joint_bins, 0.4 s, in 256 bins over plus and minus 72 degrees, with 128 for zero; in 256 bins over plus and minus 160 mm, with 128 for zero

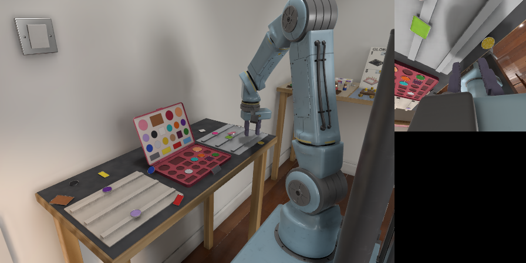R joints 22 9 -13 125 -11 54 -12, 362 -196 57, 0 1 -100, -63 -77 -1, 31. Torso joints 321. Camera -72 631 441, 59 -71 -38, -77 -63 -1

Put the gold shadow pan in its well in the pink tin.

134 133 125 128 132 123 119 110 128
